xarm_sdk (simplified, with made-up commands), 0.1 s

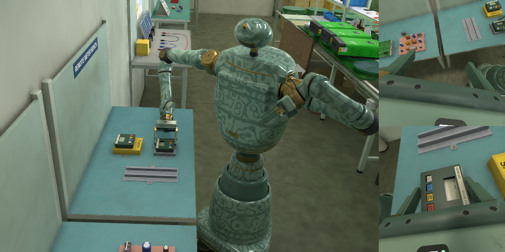R 309 -316 790, 57 57 -59, 71 -70 0, 94. L 407 303 1201, 51 -54 -67, -85 -44 -30, 110. Base. Camera 1420 914 1774, -64 -61 -47, -71 70 5
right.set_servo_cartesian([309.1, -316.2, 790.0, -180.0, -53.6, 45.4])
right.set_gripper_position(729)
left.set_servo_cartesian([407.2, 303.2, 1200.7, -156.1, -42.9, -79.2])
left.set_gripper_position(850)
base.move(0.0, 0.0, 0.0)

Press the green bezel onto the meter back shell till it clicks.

right.set_servo_cartesian([309.4, -316.1, 786.8, -179.8, -53.0, 45.4])
right.set_gripper_position(654)
left.set_servo_cartesian([407.6, 302.8, 1200.7, -156.2, -42.8, -79.2])
base.move(0.1, 0.1, 0.0)
